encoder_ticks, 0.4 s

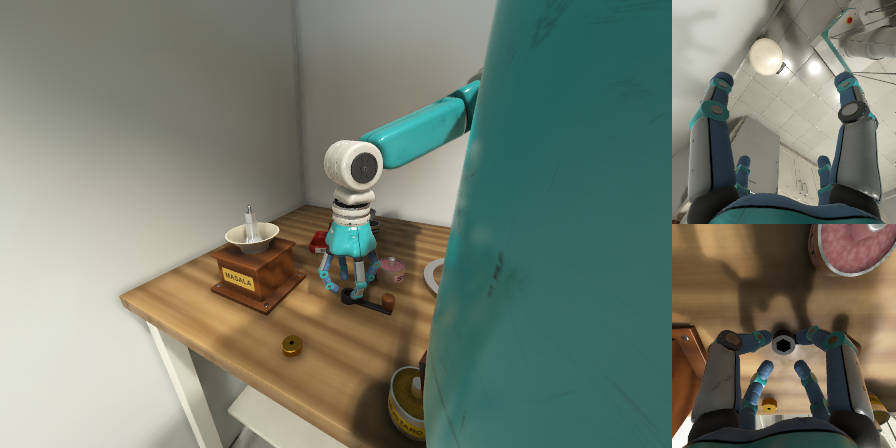R joints 25 86 -53 132 68 -70 -83, 277 -384 897, 0 -1 -100, -74 67 0, 40, tips 0 -27 123, 27 0 123, 0 26 123, -27 0 123. L joints 27 110 -12 111 -66 96 -66, 324 483 1190, 0 0 -100, 0 -100 0, 126, tips 0 73 123, 73 0 123, 0 -73 123, -73 0 123. Torso joints 525. Base. Head -59 22. Camera 124 -80 1156, 47 -79 -38, -86 -51 0
2330,3029,1449,3551,2817,1247,1109,40,0,-27,123,27,0,123,0,26,123,-27,0,123,2359,3305,1913,3310,1302,3145,1292,126,0,73,123,73,0,123,0,-73,123,-73,0,123,525,0,0,2048,1376,2303

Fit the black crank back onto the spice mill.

2315,3001,1432,3527,2777,1257,1113,40,0,-27,123,26,0,123,0,26,123,-26,0,123,2359,3305,1913,3310,1302,3145,1292,126,0,73,123,73,0,123,0,-73,123,-73,0,123,525,0,0,2048,1377,2304
